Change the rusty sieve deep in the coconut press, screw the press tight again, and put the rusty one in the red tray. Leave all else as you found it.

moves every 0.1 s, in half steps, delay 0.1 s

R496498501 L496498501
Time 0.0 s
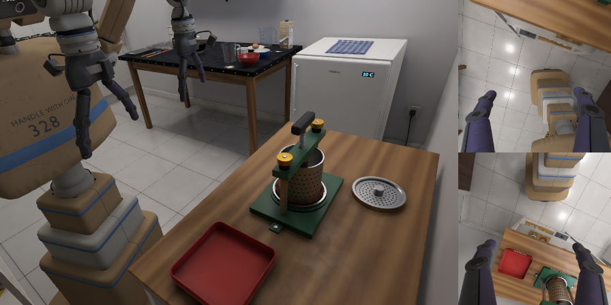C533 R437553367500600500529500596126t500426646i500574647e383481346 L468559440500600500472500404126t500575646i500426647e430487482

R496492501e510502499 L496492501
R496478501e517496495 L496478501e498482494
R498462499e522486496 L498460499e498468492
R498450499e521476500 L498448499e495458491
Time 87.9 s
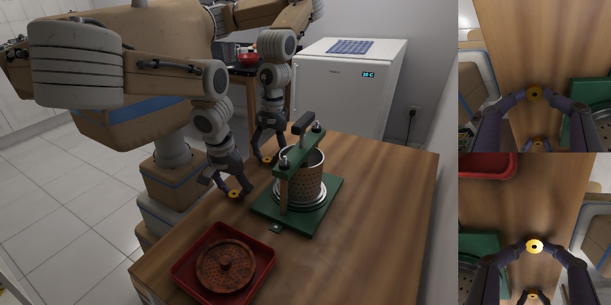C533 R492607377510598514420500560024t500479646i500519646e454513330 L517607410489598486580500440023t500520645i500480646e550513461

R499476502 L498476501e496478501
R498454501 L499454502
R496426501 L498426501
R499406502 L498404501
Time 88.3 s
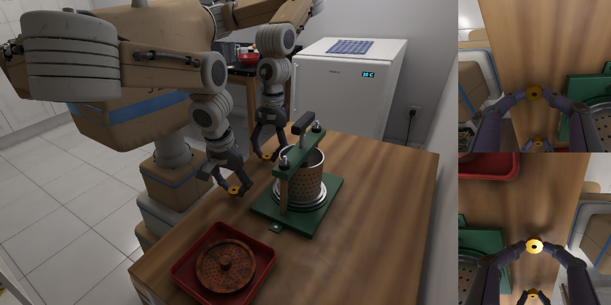C533 R492602377510598514420500560023t500479645i500519646e453510330 L517603410489598486580500440023t500520645i500480646e549509461

R499396502e477432507 L498394501
R500392500e471428509 L499392502
R502394499e472434512 L502394499
R508398493 L508398493
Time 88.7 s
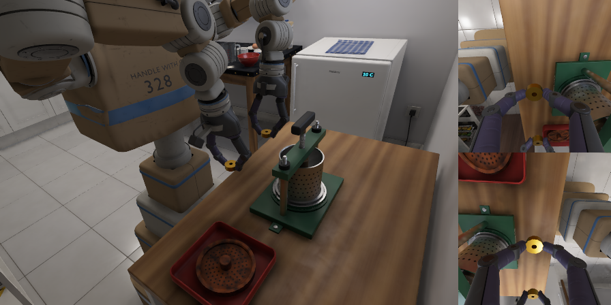C533 R492581377511598514420500560023t500479645i500519646e447496331 L517581410490598486580500440023t500520645i500480646e547495467

R527410479 L525410480
R548426465 L545424463
R565452451 L562452450
R577476443 L574474442
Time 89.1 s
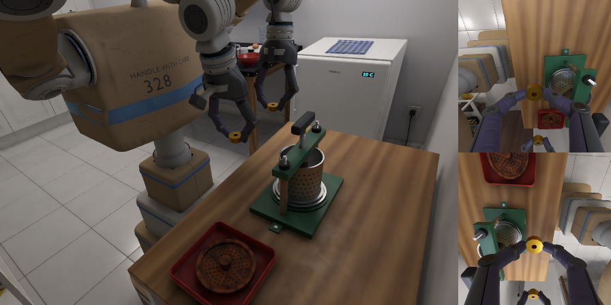C533 R498562372510598514420500560023t500479645i500519646e444486335 L523562406489598486580500440023t500520645i500480646e542485469

R580494440 L580494438
R573506445 L575506444
R551518460 L553518461
R529524477 L529524479
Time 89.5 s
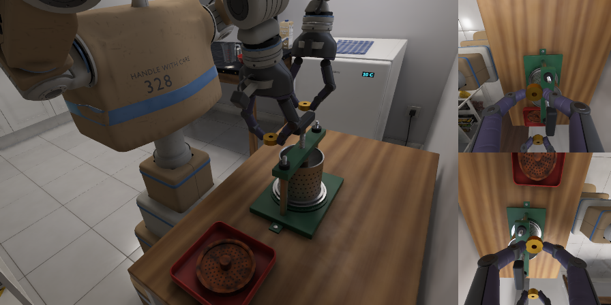C533 R515560360509598515420498560023t500479645i500519646e453486343 L539559393488598487580501440023t500520645i500480646e536486458

R510518493 L510518493
L502506499
hold
R496498501 L497498503499500498500
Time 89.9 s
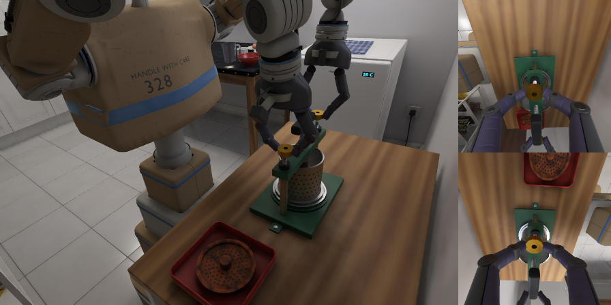C533 R519563357510598514420499560023t500479645i500519646e456489345 L544563390489598486580501440023t500520645i500480646e535489454

hold
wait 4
R497498503 L497498503
hold
hold
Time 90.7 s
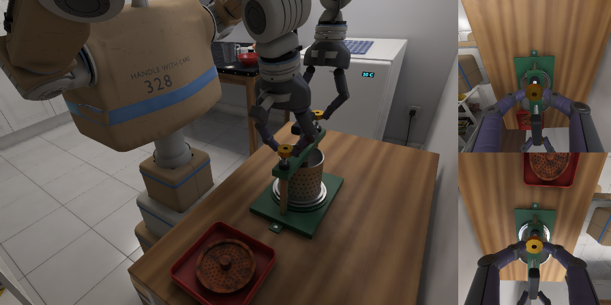C533 R519564357510598514420500560023t500479645i500519646e456489345 L544563390490598486580500440023t500520645i500480646e536488454

hold
R495498504 L499502502
R495500506 L499506502
R495504504 L499508502
R497508503 L499508502
R497508503 L497508503
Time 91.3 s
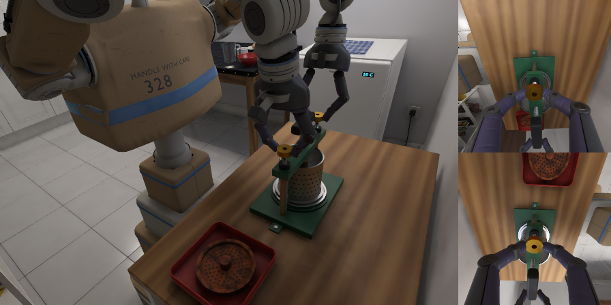C533 R519564357510598514420500560023t500479645i500519646e456489345 L544565390490598486580500440023t500520645i500480646e536489454

R497508503 L497506503
R496508501 L497506503
R496508501 L497506503
hold
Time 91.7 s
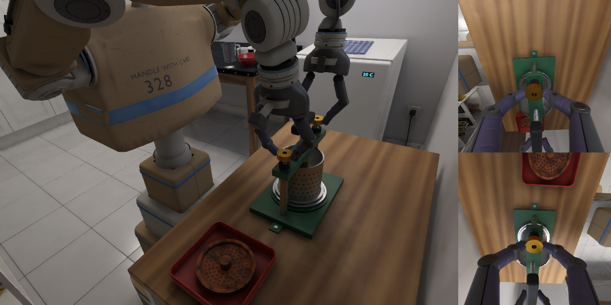C533 R519567357510598514420500560023t500479645i500519646e456491344 L544567390490598486580500440023t500520645i500480646e537490454

R497500503 L497500503
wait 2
R497500503t500508497i500489496 L497500505t500492497i500512496
Rt500501500i500499500 Lt500499500i500501500
Rt500498500i500502500 Lt500502500i500498500
R497500503t500496500i500504500 L499500502t500504500i500496500
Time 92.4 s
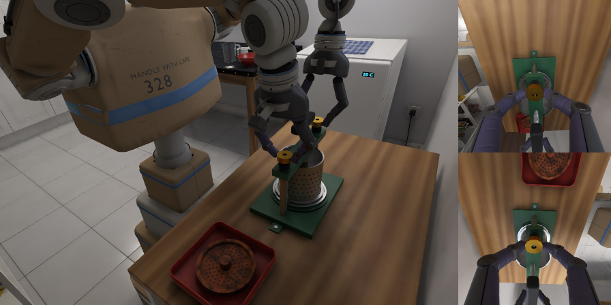C533 R519567357510598514420500560025t500478646i500519646e456491343 L544567390490598486580500440025t500522646i500480646e537491454

Rt500490500i500512500 Lt500510500i500489500
R497500503t500475499i500524500 L497500503t500523500i500477500
R490498507t500468500i500532501 L490498509t500531500i500468500
R483498512i500528500 L483498513t500526500i500472500
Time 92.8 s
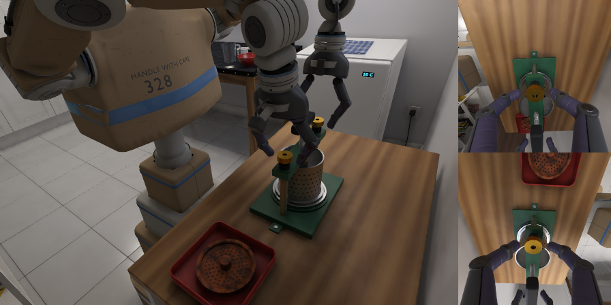C533 R519568358510598514420500560058t500460646i500535647e456491343 L543568390490598486580500440056t500538646i500465647e537491454

R479498515 L478496517
R477498515 L478496517
R479498515 L480496516e503494511
R477498513 L477498515e503494510
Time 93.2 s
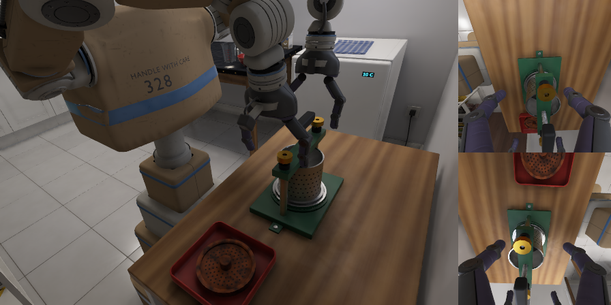C533 R515568360510598514420500560099t500442646i500557647e453491340 L539568393490598486580500440099t500558646i500443647e539490458

R458498506e474494476 L457498509e499498502
R439498504e458492465 L439498506e497500497
R439498518 L441498520e504498507
R452498542t500505501 L454498541t500494501
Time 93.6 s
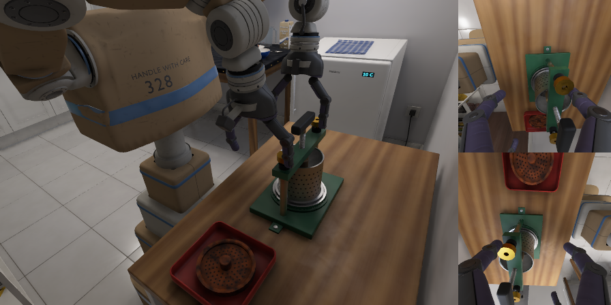C533 R506568361511598514420500560105t500437645i500558646e447489335 L530568394490598486580499440107t500565645i500442647e540489459

R491498555t500507501 L492498557t500491501
R529498554t500505501 L527500555t500493501
R549500525t500501500 L552502528
R549500489 L550500493t500501500
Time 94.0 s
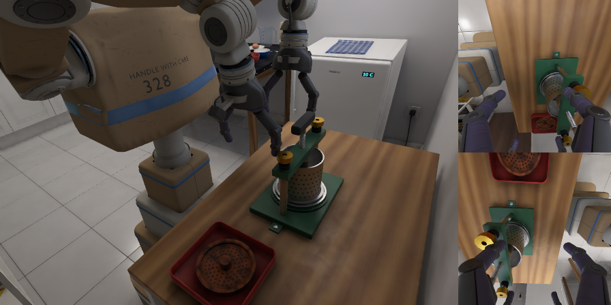C533 R506568371510599514420500560097t500444646i500558646e449489337 L530568404490598486580499440097t500556646i500442647e544488467

R528498460t500497500 L526498463
R500500446t500493500 L499498448t500504500
R468500449 L469496453t500504500
R445498469t500499500 L444496473
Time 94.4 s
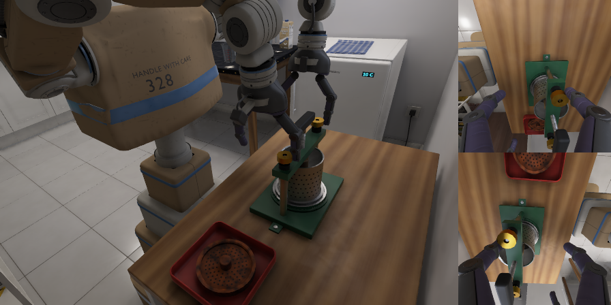C533 R512569364510598514419500559103t500438646i500558646e452490339 L536568397490598486581500441102t500561646i500442647e542489462

R442496507t500504500 L440496510
R454496541t500506501 L456498542t500493501
R492496557t500507501 L494498558t500492501
R530498552t500505501 L529500554t500494500
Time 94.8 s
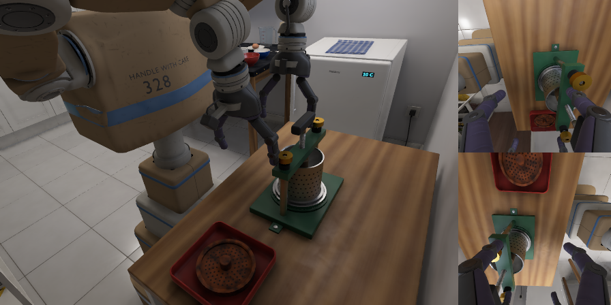C533 R501569366511598514420500560101t500440646i500558646e445490333 L526568399490598486579499439102t500560646i500442647e541489462

R549500523 L549502525
R549500489t500499500 L550500493t500501500
R528498460 L529498464t500503500
R502500445t500494499 L502498449t500504500
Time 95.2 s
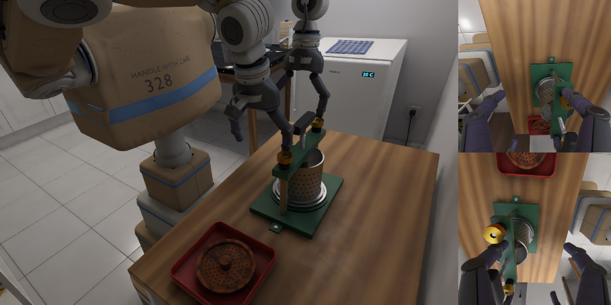C533 R511569370510599514420500559094t500447647i500558646e452490339 L536568403489598486580500440096t500555646i500442647e545490467

R468500449t500494499 L467496453t500504500
R443498469e461494466 L443496476t500501500
R440496508 L440496510t500497501e497494503
R456496540t500506501 L458496542t500493501
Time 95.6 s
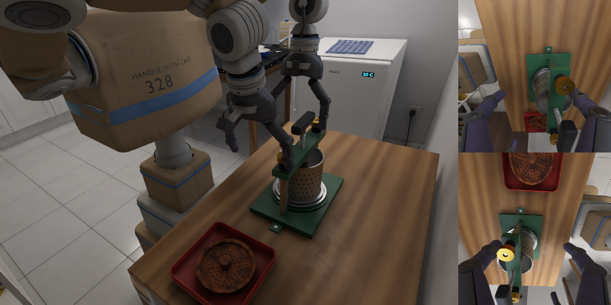C533 R505569361510598514420500560105t500436645i500558646e447490334 L530569394490599486580500440107t500566645i500442647e540490459

R492496557t500506501 L494498556t500491502
R528498552t500506500 L529500554t500493501
R552500526t500502500 L551502531t500498500
R552500491 L551500495
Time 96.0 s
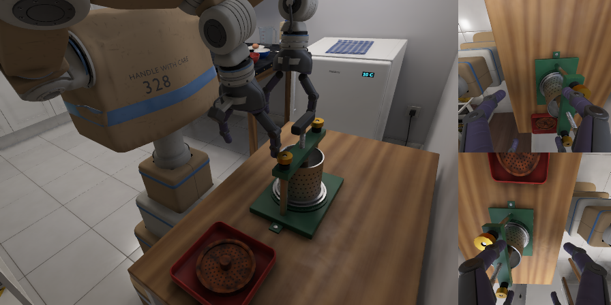C533 R505569371510599514420500560097t500444646i500558646e449489336 L531568404490598486580499440096t500555647i500442647e544489467

R526500461t500496500 L525498463t500503500
R500500446t500494500 L499498448t500504500
R468500449t500494499 L468496455t500504500
R443498469 L444496475t500501500
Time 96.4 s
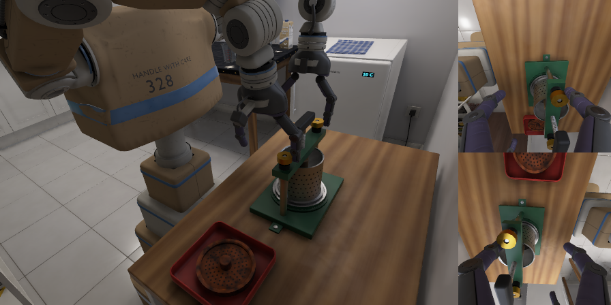C533 R512569364510598514419500559103t500439646i500558646e452490339 L537569397490598486581500441102t500560646i500442647e542490462

R440496508t500504501 L440496510t500497500
R454496541t500506501 L454496541t500493501
R492496557t500507501 L490498557t500491501
R528496552t500506501 L527500557t500493501
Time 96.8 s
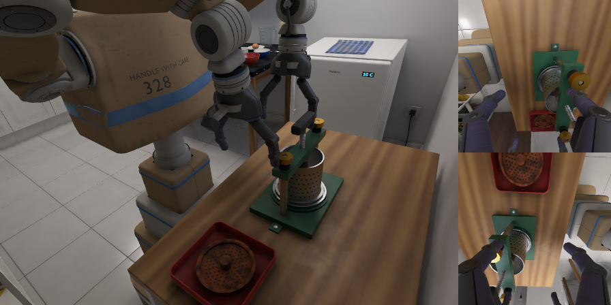C533 R501569365511598514420500561102t500439645i500558646e445490333 L526568398490598486579499439102t500561646i500442647e542490462

R550498527t500503501 L550502529t500497500
R552500491t500500501 L552500493t500500499
R534500454t500497500e512500513 L534498459t500502500
R515500439t500495499 L514496442t500505500
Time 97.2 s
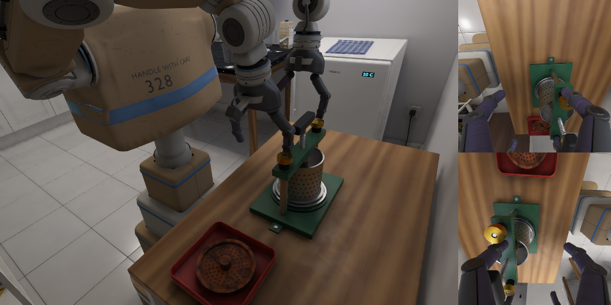C533 R512569369510599514420499560094t500447647i500558646e453491340 L537569402489598486580500440096t500554646i500442647e545491467

R500498452t500495499 L499496454t500505500
R494496481
Lt500501500
hold
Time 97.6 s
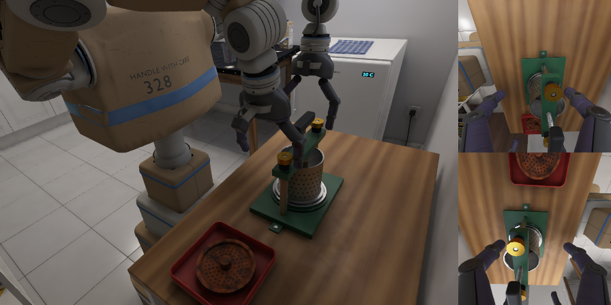C533 R513569361510598514420500560100t500441646i500558646e452490339 L537569395490599486580500440100t500559646i500442647e541491459

hold
L498498501t500499500
hold
hold
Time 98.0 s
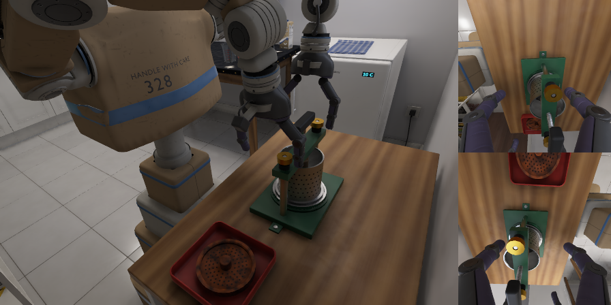C533 R513569361510598514420500560100t500441646i500558646e452490339 L538569395490598486580500440100t500559646i500442647e541491459

R467498502 L467496502
R440496501 L440496503
R436496517 L441498520
R452498542t500505501 L454498541t500494501e511494524
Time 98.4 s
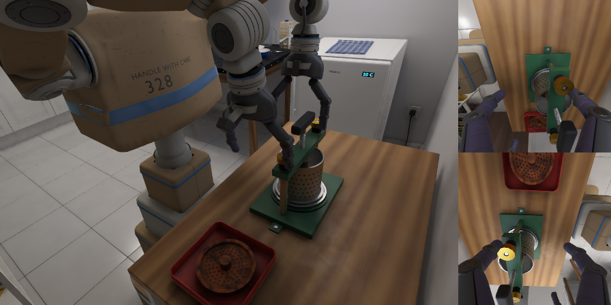C533 R506569361511598514420500560105t500436645i500558646e447490335 L531569395490598486580499440107t500566645i500442647e541491459

R490496557t500507501 L490498557t500490502
R529496554t500506501 L527498555t500492501
R550500527t500501500 L553500530t500496501
R549500489t500499500 L552500493t500500501
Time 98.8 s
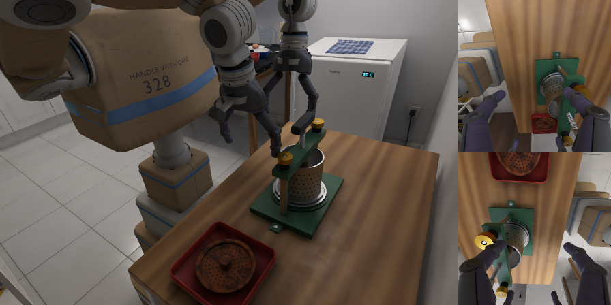C533 R506569371510599514420500560098t500444646i500558646e449489337 L530569404490598486580499440097t500556646i500442647e544490467

R528500460 L528500462t500502500
R500500446t500494499 L498498451t500504499
R468500449t500494499 L468496455
R445498469 L444496473t500500499
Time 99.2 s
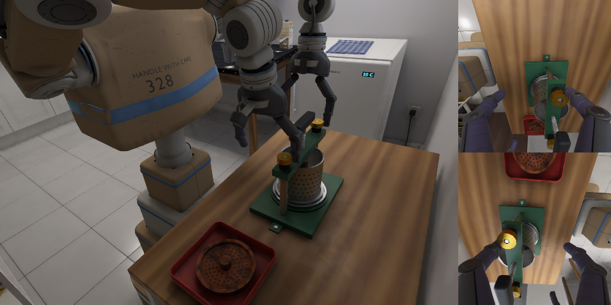C533 R511569364510598514419500559103t500438645i500558646e452491339 L536569397490598486581500441102t500561646i500442647e542491462

R442496509t500504501 L442496509
R456496542t500506501 L458498542t500493501
R492496557t500506501e515496516 L493500559t500491502
R530496552t500505501e536496535 L527500555t500493502
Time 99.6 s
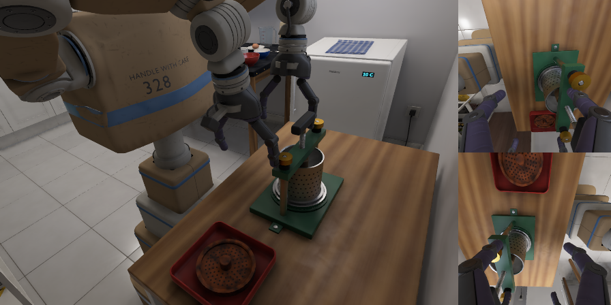C533 R501569365511598514420500560101t500440646i500558646e445490333 L526569398490598486579499439102t500561645i500442647e542491462

R549498523 L550502529t500497501
R549500489t500499500 L551500497t500500501
R526500461t500497499 L531498478t500503500
R500500446t500494499 L511496474
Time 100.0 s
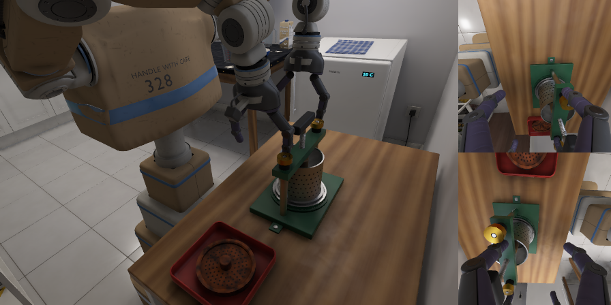C533 R511569369510598514420500559095t500447647i500558646e452490340 L536569403489598486580500440097t500555647i500442647e545491467

R470500450t500494499 L500496466t500503499
R446498466 L502496458500496500500
R446496481t500504501 L518494455500470500500t500501499
R463496488t500506501 L537494462499444498500
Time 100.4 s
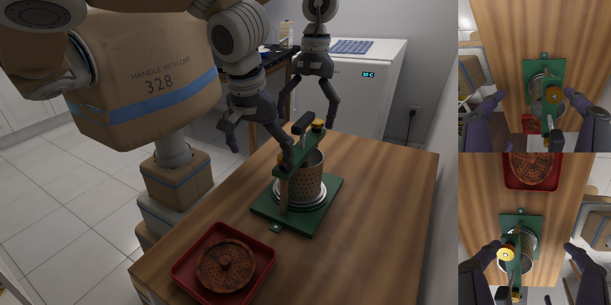C533 R505570361510598514420500560104t500437645i500558646e448490335 L538569394489598486582501443100t500559646i500442647e542492460

R503498489 L530496481499432498500
R538498493 L510498497499430498500e495496497
R549498510 L499498502498428499500e496490501
R546496522500496500500 L497496503498434501500e493490498
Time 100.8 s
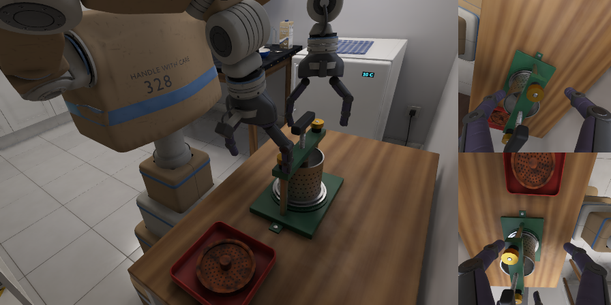C533 R508569358510598514420499560100t500441646i500558646e447490334 L543569390498599483599500490100t500559646i500442647e540493456

R549496502500470500500 L497496503500458500500
R547496477499444498500
R533494478499432498500 L498498501500498500500
R512494492499428498500
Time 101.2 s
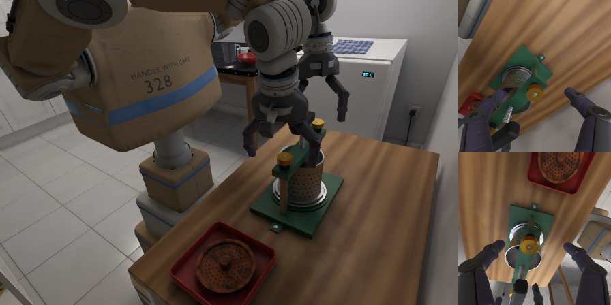C533 R518569357505598517407499536100t500441646i500558646e457491345 L544569390503599483599500515100t500559646i500442647e539491456

R500496500499428498500
R496498501499434498500
R496498501499460498500 L497498503
hold
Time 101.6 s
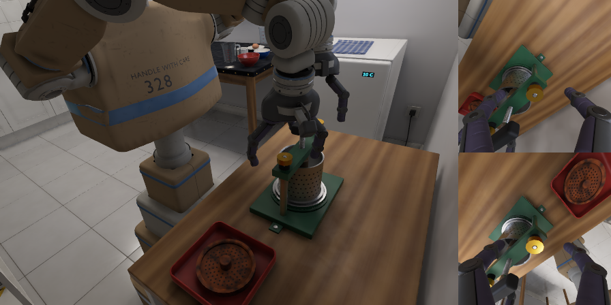C533 R519569357497598517401500487100t500441646i500558646e462490354 L543569390503599483599500515100t500559646i500442647e539491456

hold
hold
R493498504500514500500
R490498507500530500500
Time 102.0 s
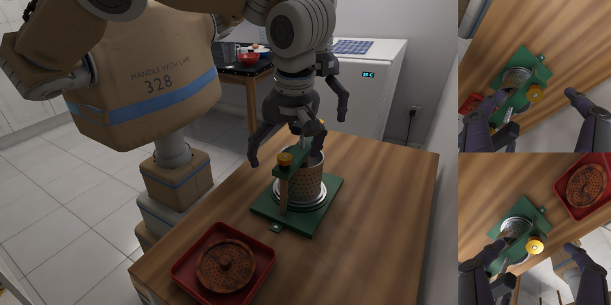C533 R519569357497598517401500486100t500441646i500558646e462490355 L543569390503599483599500515100t500559646i500442647e539491457

R486498508500536500500
R486498508500536500500
R486498508500536500500
R486498508500536500500
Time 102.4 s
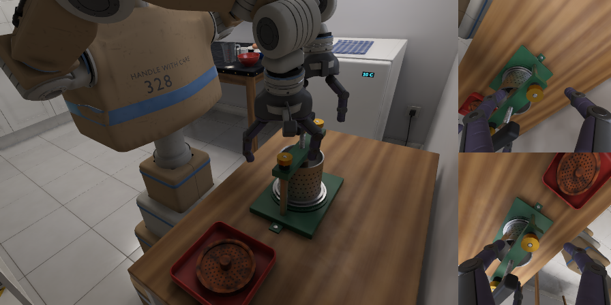C533 R517569359502598517401500512100t500441646i500558646e459490349 L543569390503599483599500515100t500559646i500442647e539491457

R486500508500536500500
R486500510500534500500
R486498510500534500500
R488498508500534500500
